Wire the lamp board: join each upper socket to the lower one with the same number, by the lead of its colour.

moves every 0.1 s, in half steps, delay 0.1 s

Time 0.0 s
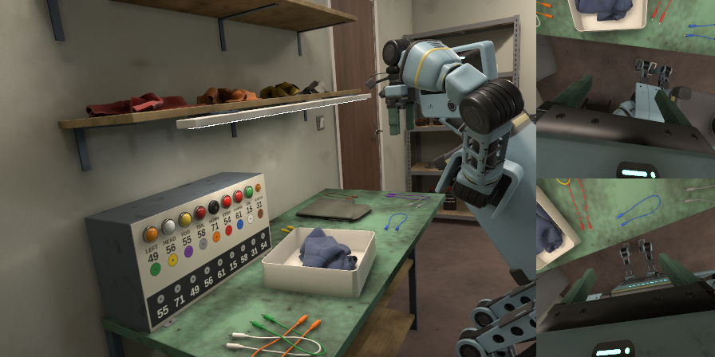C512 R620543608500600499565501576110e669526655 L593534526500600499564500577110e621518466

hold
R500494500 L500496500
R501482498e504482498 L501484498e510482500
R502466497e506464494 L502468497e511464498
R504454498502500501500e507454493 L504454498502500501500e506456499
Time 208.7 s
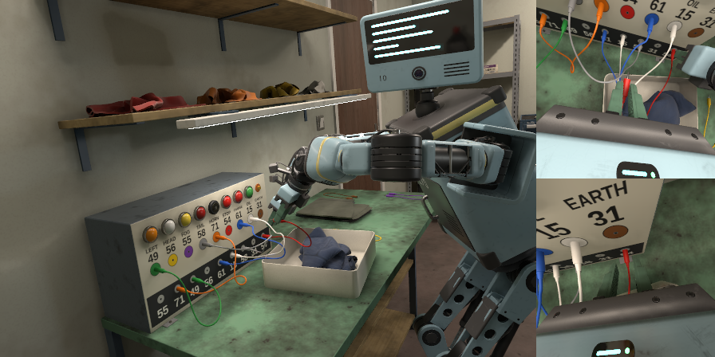C512 R493605575451581531554500584027e551551627 L493589525452582532555500583011e558536442

R604418471500474500500e510456536 L391534540
R621426471500458500500e516454547 L393536544
R622456476501446498500 L420538540
R607476481499442497503 L445528531
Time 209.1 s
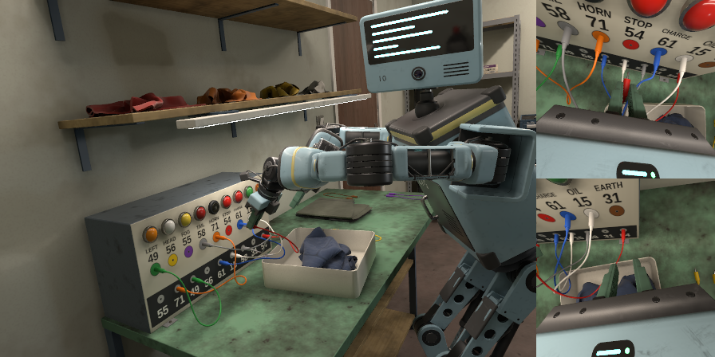C512 R516590569444581516528500596027e554542636 L472596534452582532555500583011e549542459

R577496487499454497500 L468526519
R547500491500470500500 L481514511
R522502496501486498500 L488506507
L492504504
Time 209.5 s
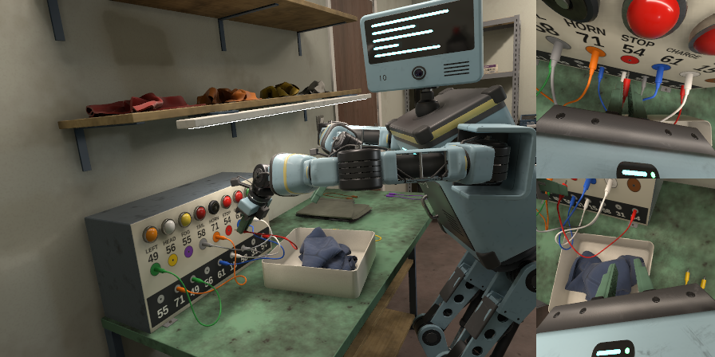C512 R528590567442582502504500600030e556543642 L467599537452581532555500583011e547546465

hold
hold
hold
R501500498
hold
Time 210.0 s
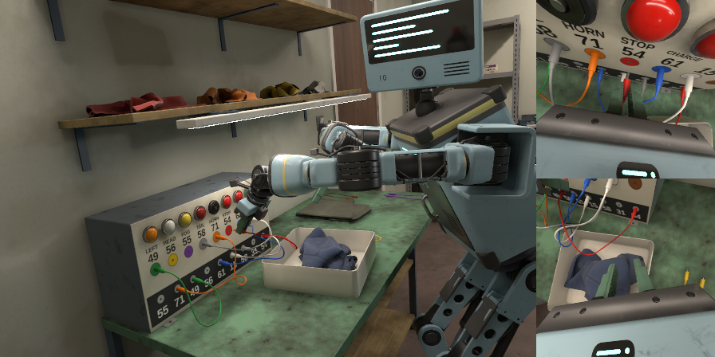C512 R528590567443582502504500600030e556543642 L467600537452581532555500583011e547546466

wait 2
L497500501
L493502503
L492504504
L491502506
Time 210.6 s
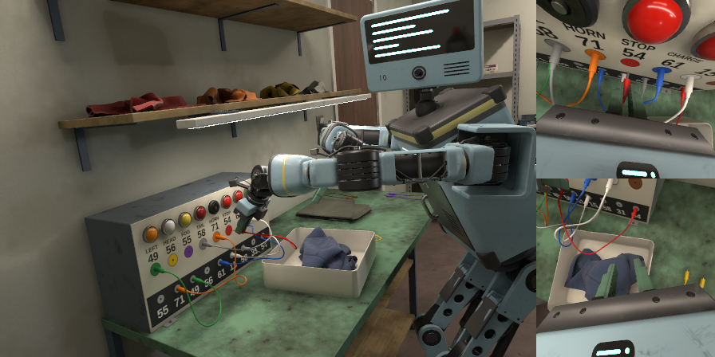C512 R528590567443582502504500600030e556543642 L466600537452581532555500583011e547546466

L490500508
L490500508
L491500506
L491500506
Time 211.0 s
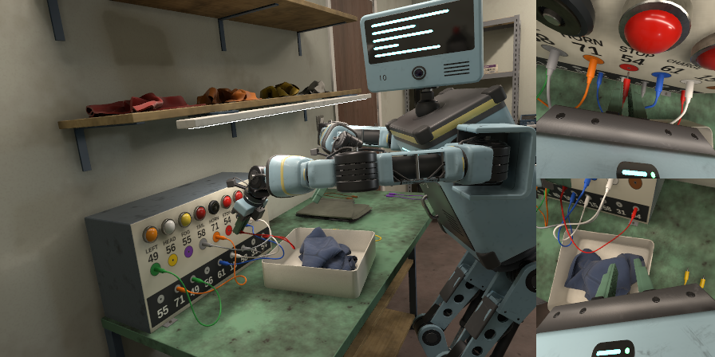C512 R528590567443582502504500600030e556543642 L464600539451581532555500583011e546547469

L491500506
L491502506
L490500508
L489500509500502500500
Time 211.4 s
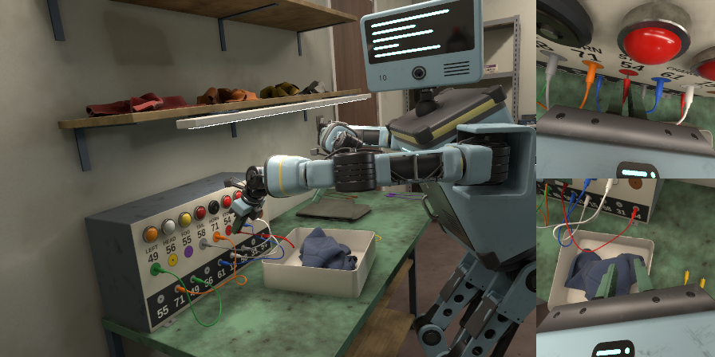C512 R528590567443582502504500600030e556543642 L462600540452582532555500584011e546548472

L489500509
L489500509
L485500512
L484502513502500501500
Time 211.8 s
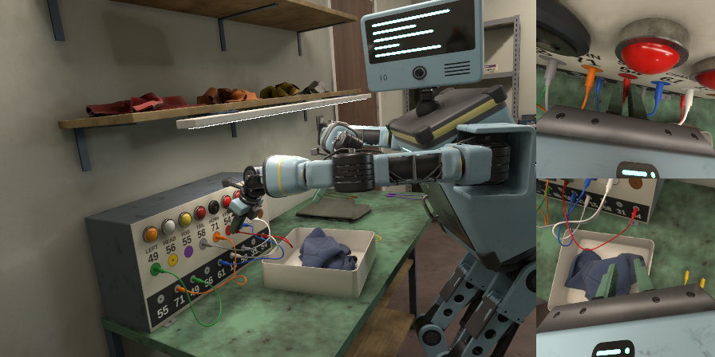C512 R529590567443582503504500600030e556543642 L461600541452582532555500583011e545549474

L481502514
L483502515
L479502517
L496504502500500500500
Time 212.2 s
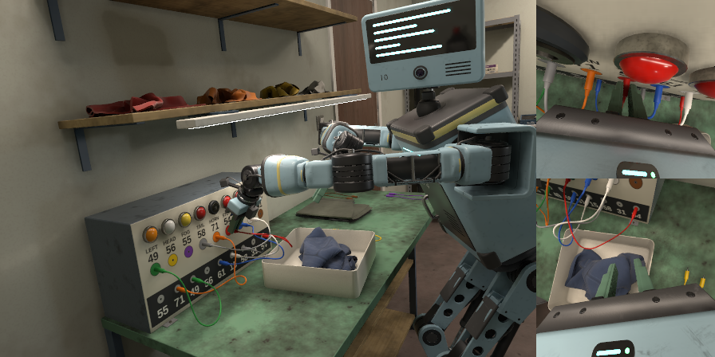C512 R529589566443582503504500600030e556543642 L460600541453583531555500583011e545549478

L495502504502500504500
hold
hold
hold
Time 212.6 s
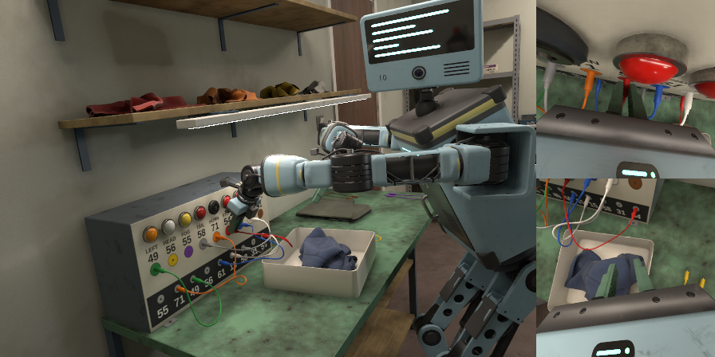C512 R528590567443582503504500600030e556543642 L460600541453583531555500583011e545549477

hold
L496502507
L497500505502502504500
L501500503
hold
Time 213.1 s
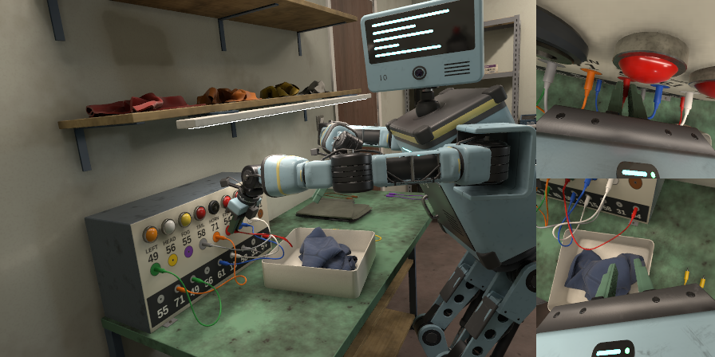C512 R528590567443582503504500600030e556543642 L460600541453582531555500583011e545549476

L501500503502500501500
hold
hold
L501500503500500500516
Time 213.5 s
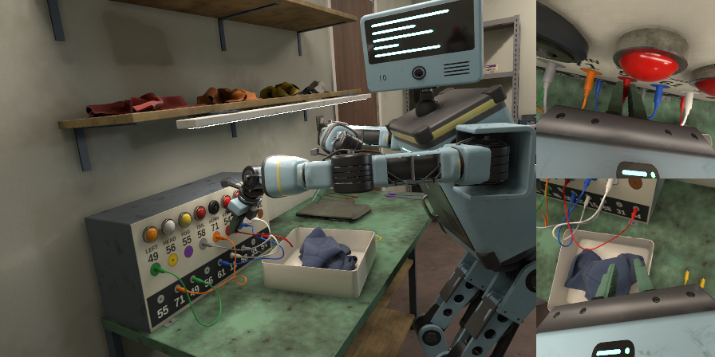C512 R528590567443582502504500600030e556543642 L460600541452582531555500583011e545549475

hold
hold
hold
hold
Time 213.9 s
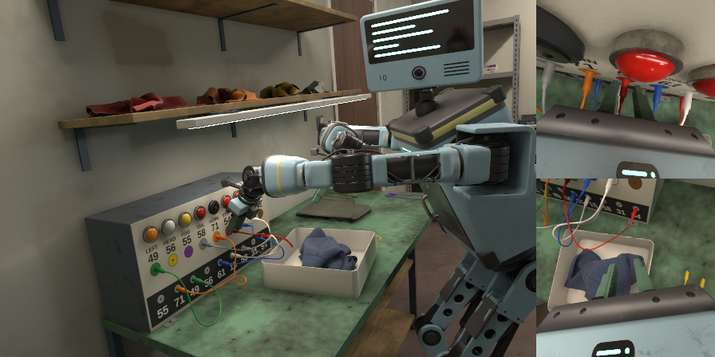C512 R528590567443582502504500600030e556543642 L460600542452582531555500583027e545549476

hold
hold
R504500501 L510490492
R510500500 L523476484
R520500499 L545460473502492501500
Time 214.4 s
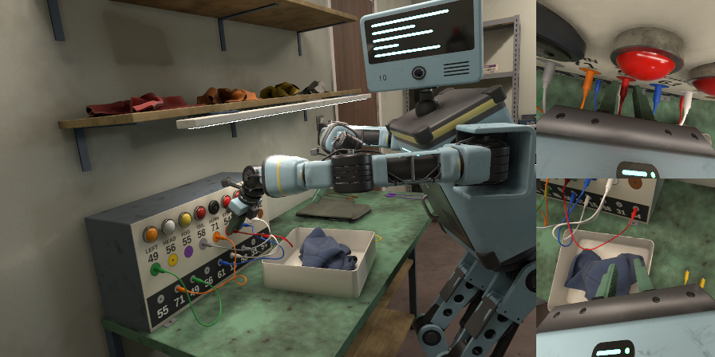C512 R529590567443582502504500600030e556543642 L461599541452582531555500583027e546547472

R527500499 L565460464500482500500
R534500499 L575476464500468500500e519470436
R540500498 L576498469500454500500e514496454
R543500500 L583514470500440500500e508528467
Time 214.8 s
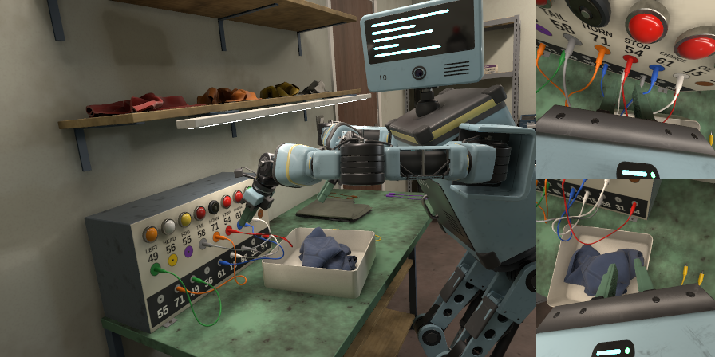C512 R535590567443582502504500600030e556542641 L475593534447582523540500592027e550542458

R546500500 L595520467500428500500e501550484
R544500499e497488486 L606524465500422500503e497548498
R538500497e499472487 L609524467500422500500e494528513
R529502500e501470488 L596522473500434500500e492516519
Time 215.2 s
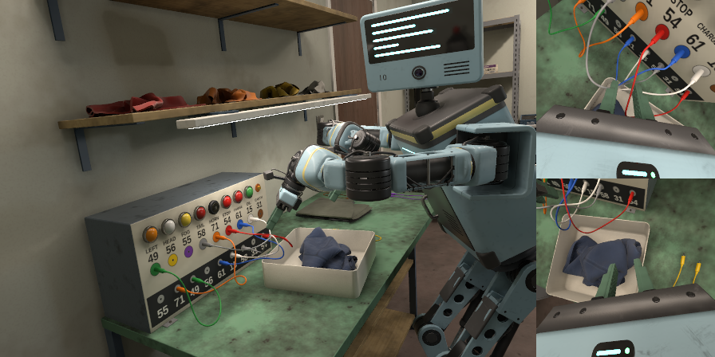C512 R544590566443582502504500600030e555541639 L493596527442582498496500600030e550549456

R519500501e500482493 L568516481500454500500e494510515
R510500500e499492497 L541510489498472499500
Re499500497 L517504497
hold
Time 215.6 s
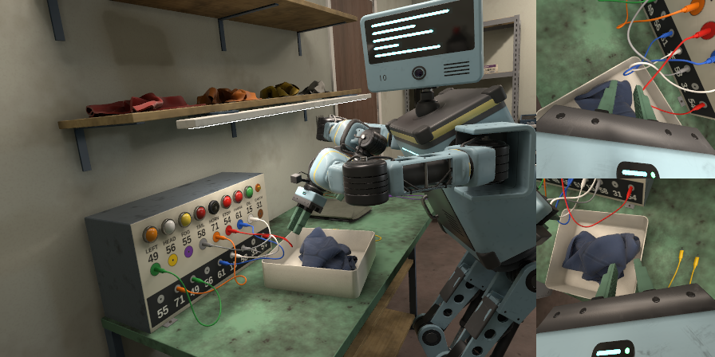C512 R548589566443582502504500600030e556537637 L508599523446581478461499592030e549551459

hold
L500500500
B499499499
B498497496
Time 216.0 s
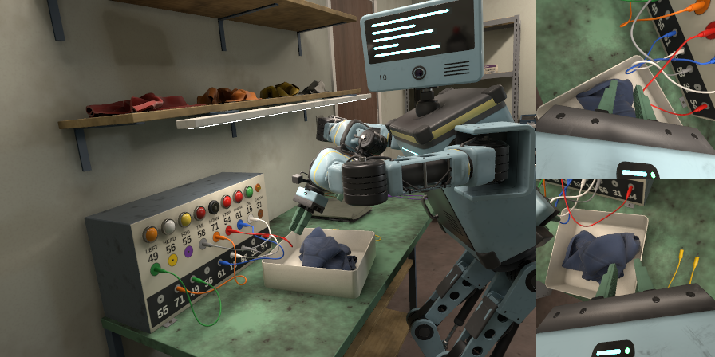C512 R548590566443582503504500600030e556537637 L509600523447582477460500592030e549551459

B496494491
B494491485
B492487479
B490483473
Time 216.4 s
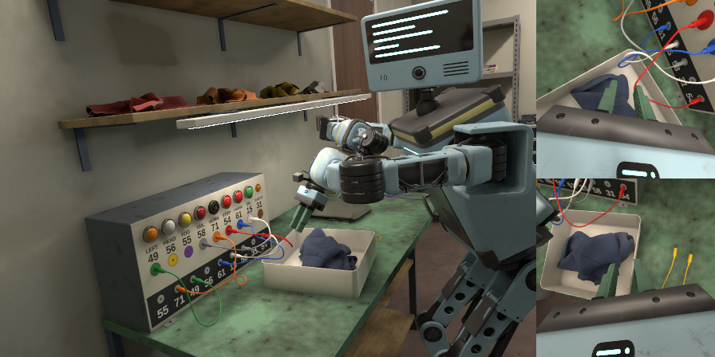C512 R551590572443582505508500600030e559537642 L510600530447582479463500593030e548551464

B488480468
B485478464
B483475460
B482473456
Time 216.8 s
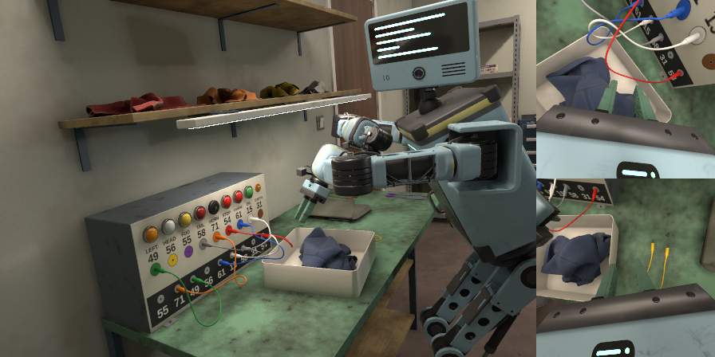C512 R562590593444582511519500598030e579537662 L516600556444582485474500597030e546552487

R502500501 B481471452
B479468448
B477466445
B476465442
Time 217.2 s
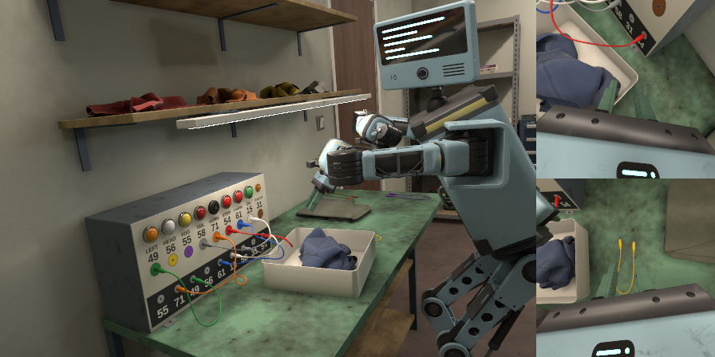C512 R577590614446582518532500595030e599537678 L527600584443582493487500599030e547551508

L503498499 B475464440
B475463439
B474462438
B474462437
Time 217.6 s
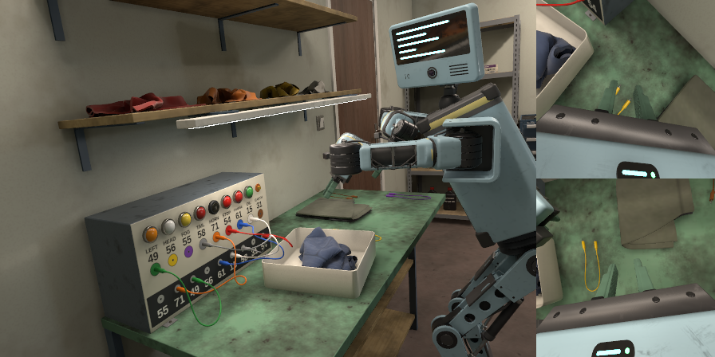C512 R605590644451582529550500586030e645537703 L550600624443582504507500600030e556551549

B474462437
B474462438
B474463439
B475464440
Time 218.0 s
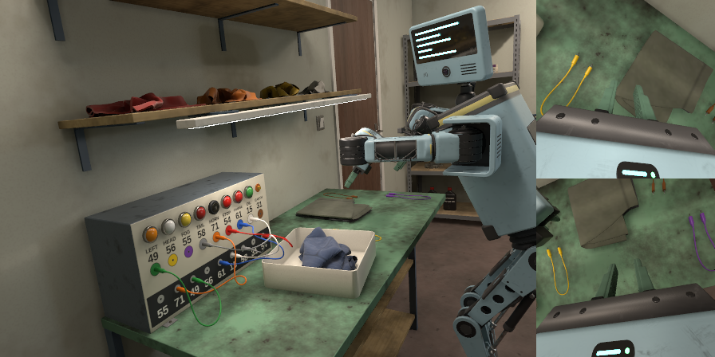C512 R637590665457582537565500576030e687537716 L579600656444582515526500597030e571551581

B476465441
B477466444
B478467447
B480469451
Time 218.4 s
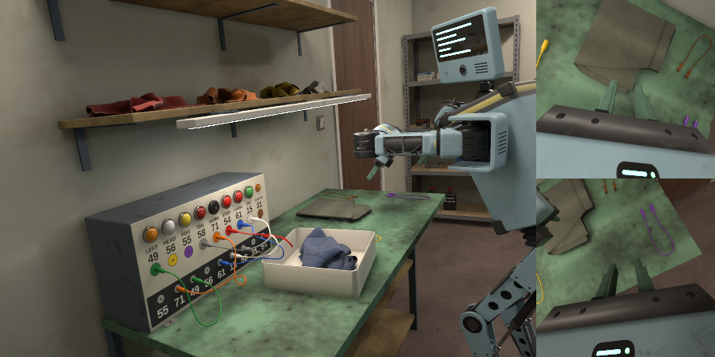C512 R664590678463582544576500565030e717537720 L606600677447582523540500592030e584551602

B481472454
B483475458
B485477462
B487479467
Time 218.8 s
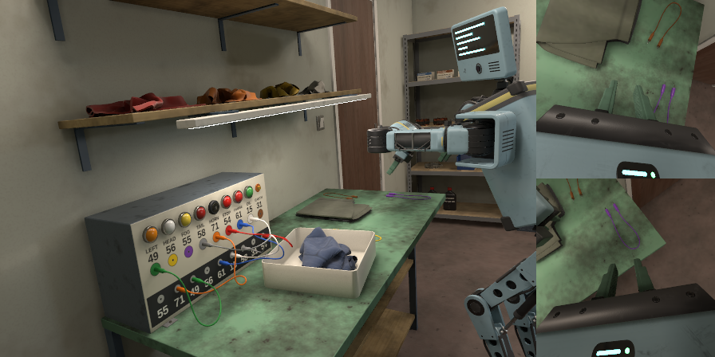C512 R693590685470582549585500553030e756537720 L635600694451582531553500585030e605551625

B489482472
B491486477
B493489482
B495492487
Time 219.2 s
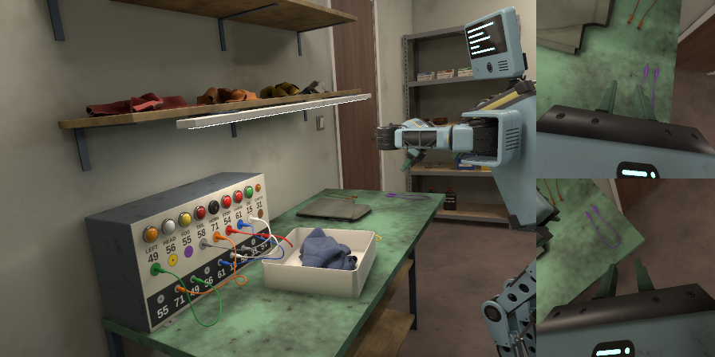C512 R706590688473582550588500547030e770537718 L649600700453582534559500581030e613551633

B497496493
hold
hold
R497500505 L492508512
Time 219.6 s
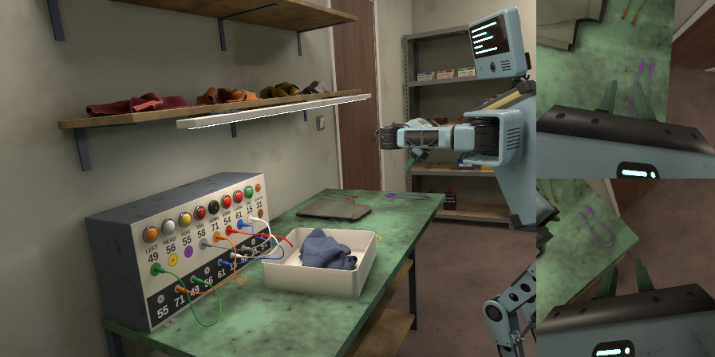C512 R710590688474582551589500546030e775537717 L652600701454582535560500580030e617551635

R499500512 L488518525
R498500521 L477534548
R496500531 L466546569
R492500543 L457556585e525524524
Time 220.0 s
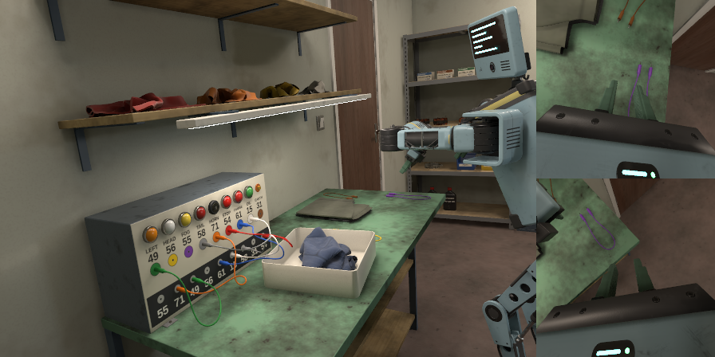C512 R709590692474582551589500545030e778538718 L648606711454582534560500580030e619555637

R491500552 L457562589500500500500e533526530
R492500555 L462566578e536532529
R491500552 L470570562
R491500545 L481562538
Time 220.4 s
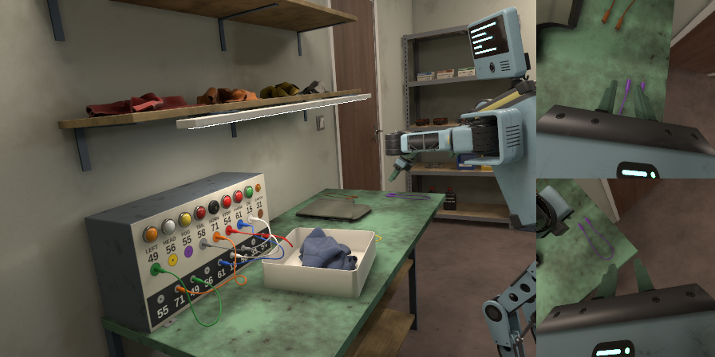C512 R707590704474582551589500546030e785539719 L639620727454582534560500580030e626562643

R495500535 L492550516
R496500524 L497534505
R498500513 L500520500
R498500506 L502510501
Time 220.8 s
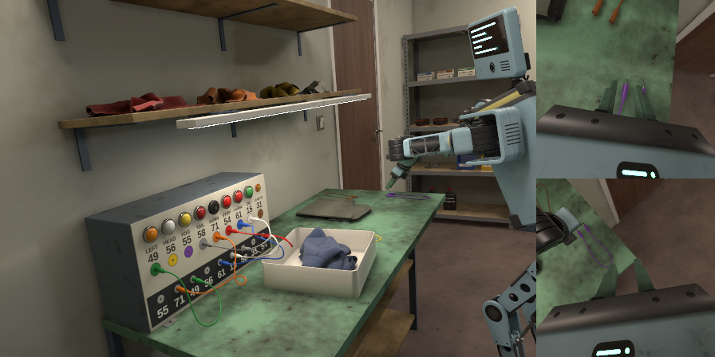C512 R706590709474582551589500546030e787540719 L638628730454582534560500580030e628566644

hold
L500500500
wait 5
L502500501
hold
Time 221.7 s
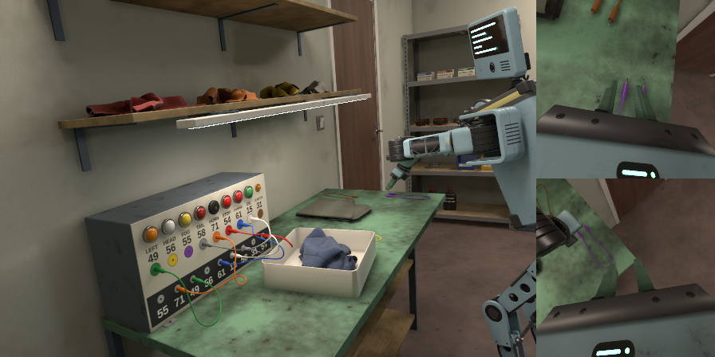C512 R706590710474582551589500546030e787540719 L638628730454582535560500580030e629567644

L503500499
hold
L500500500
L500502500
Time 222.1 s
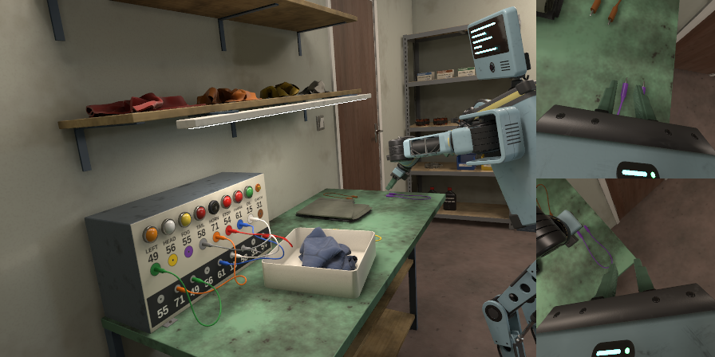C512 R706590710474582551589500546030e787540719 L639628730454582535560500580030e629567644

L504510501
L507520500
L507528500498502499500
L506534499
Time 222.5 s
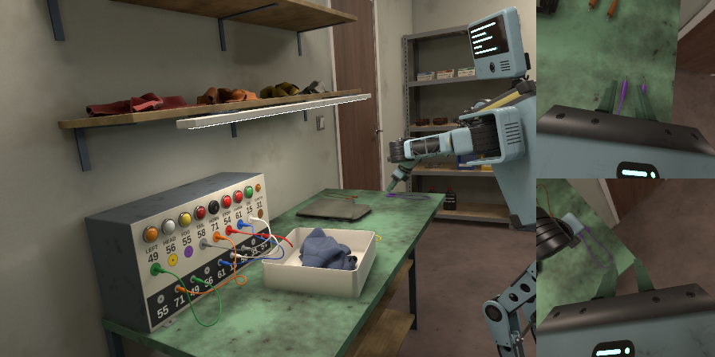C512 R706590710474582551589500546030e787540719 L640632730454582534560500580030e630569645

L504532498e508510503
L503526499
L500516500
L500512500
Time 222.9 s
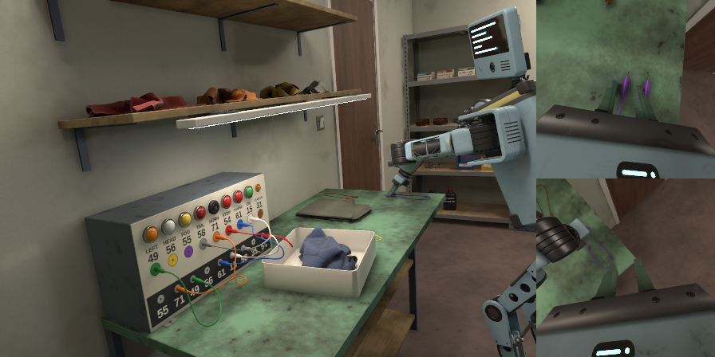C512 R706590710474582551589500546030e787540719 L640638730455582534560500580030e631571645

L500504500
hold
L500500500500500500470
hold
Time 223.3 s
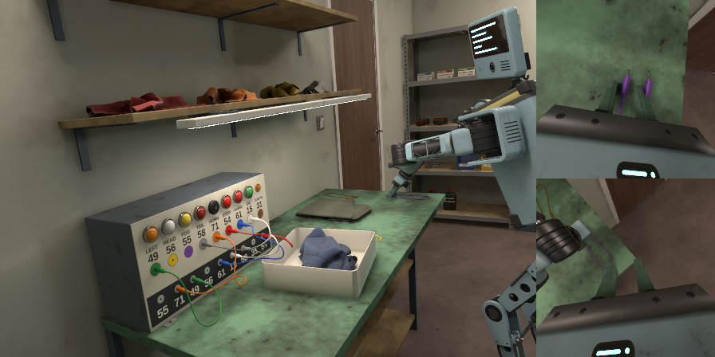C512 R706590710474582551589500546030e787540719 L640638730455582534561500580023e632572645

hold
hold
hold
hold
R502504501498504499500 L500484500
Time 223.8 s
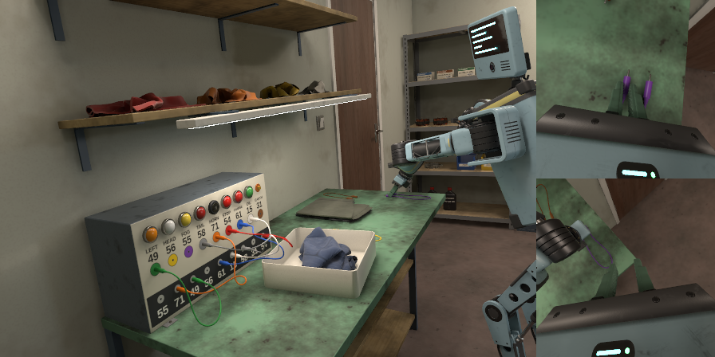C512 R706590710474582551589500546030e787540719 L640638730455582534561500580011e632572645

R503510502493508496500 L502464501
R506518502486516493500 L503436502502506501500
R509524504477524492500e490506500 L507416504501514503500e477452494
R509532504471532490500 L515400510502528504500e470442487
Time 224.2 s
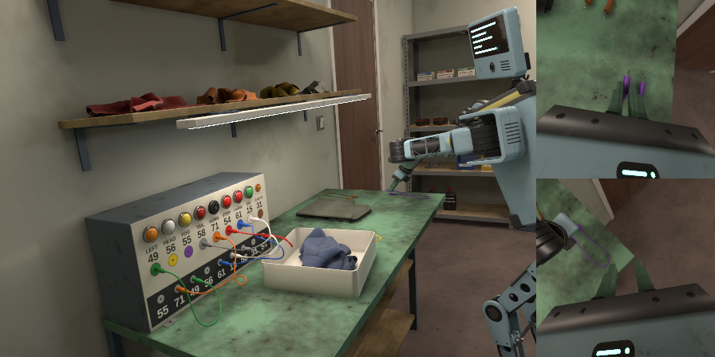C512 R707593710481587546593500538030e786541719 L641629730455582537563500578011e630568644

R511536502463538490500 L524396514504544505500e468442483
R506538499460542492500 L530390516508554506500e464442475
R502538497458542494500 L538386516508560506500e464442471
R498534496458542498500 L543382515509562504500e470446473
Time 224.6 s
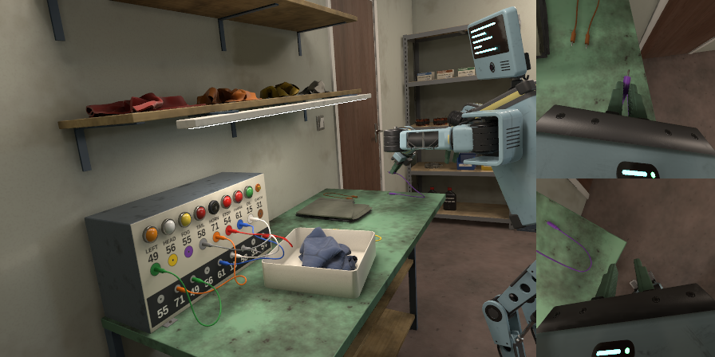C512 R709600710497597524600500509030e784545719 L647606733467578553585500552011e623556641

R493532496457542502500 L545378511511562502500e471450468
R486530495458544505500 L548364508509562501500e477446470
R482526495457544507500 L547348505509558501500e487442477
R478522497459542511500 L542338502507548500500e498438484
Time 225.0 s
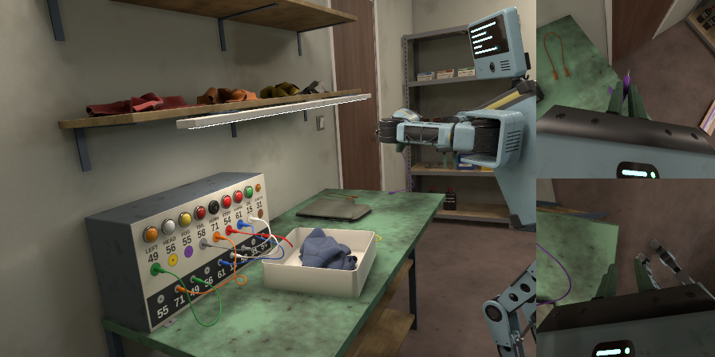C512 R706608709497599489596500473030e784555719 L658573735497573569600500504011e616541633

R473522501461542515500 L533344501506536499500e511436495
R468520505462542517500 L520366499504520501500e516444498
R466516508464542521500 L508396498502508501500e519454503
R461512512466542525500 L503420499e520462506
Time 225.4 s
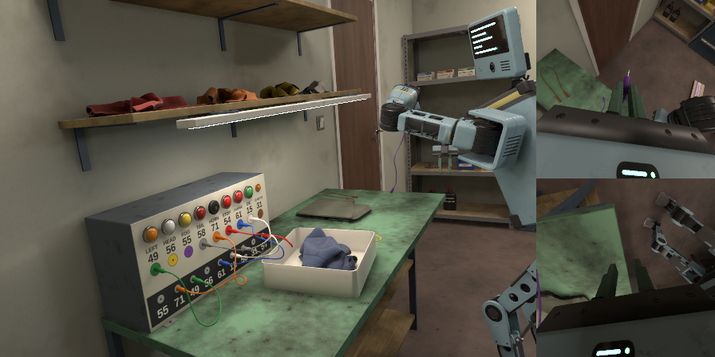C512 R700612710477591465583500445030e788565719 L663544734509570570599501487011e619529633

R459512514467542528500 L502440501e515474503
R457508521468544529500 L502460501e512480503
R458508527471544531500 L499480502
R458506530476540532500 L497498501
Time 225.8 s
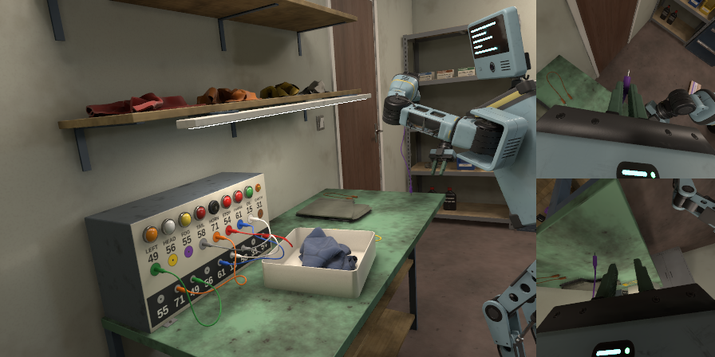C512 R691614714447573458561500421030e794575716 L663535734509570570599501487011e622524634

R462506535479538531500 L498508499
R466508535484532528500 L500516500
R472514534491524520500 L500516500
R473520525495514514500 L500514500
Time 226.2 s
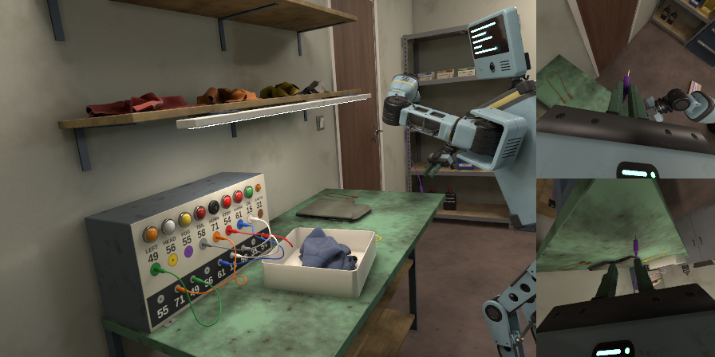C512 R684616721426557465543499410030e797582714 L663537734509570570599501487011e621525634

R474524514497506508500 L497512501
R473526504 L497512501
R474524499500502500500 L500510500
R477520494 L503510499
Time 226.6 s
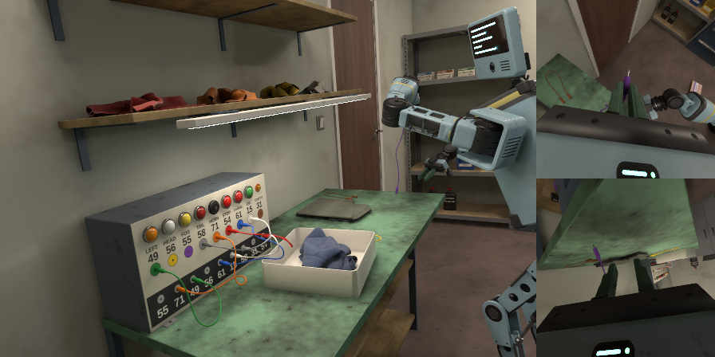C512 R678621723422553467538500408030e791588712 L662540734509570570599501487011e620527633

R483514493 L503510499
R489508495 L500512500
R492504497 L500510500
R496502499 L500506500
